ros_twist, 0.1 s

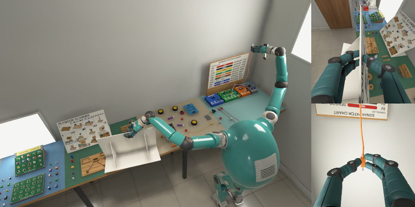R 549 -371 1477, 96 15 -23, -16 99 -4, 6, tips 0 -12 145, 12 11 146, -12 10 146. L 287 850 1216, 15 77 -62, 98 -18 2, 0, tips 0 5 145, 12 -11 145, -12 -6 145. Base. Camera -690 877 2305, 73 -20 -66, -33 -94 -8

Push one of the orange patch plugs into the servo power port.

right_twist: {linear: {x: 0.006, y: -0.001, z: -0.235}, angular: {x: -0.01, y: 0.00, z: -1.27}}
right_gripper: {position: 0.000}
right_thumb: {thumb_x: 0.000, thumb_y: 0.023, thumb_z: -0.016}
right_index: {index_x: 0.000, index_y: -0.031, index_z: -0.030}
right_middle: {middle_x: 0.000, middle_y: -0.030, middle_z: -0.019}
left_twist: {linear: {x: 0.000, y: 0.000, z: 0.000}, angular: {x: 0.00, y: 0.00, z: 0.00}}
left_gripper: {position: 0.000}
left_thumb: {thumb_x: 0.000, thumb_y: 0.000, thumb_z: 0.000}
left_index: {index_x: 0.000, index_y: 0.000, index_z: 0.000}
left_middle: {middle_x: 0.000, middle_y: 0.000, middle_z: 0.000}
cmd_vel: {linear: {x: 0.000, y: 0.000}, angular: {z: 0.00}}
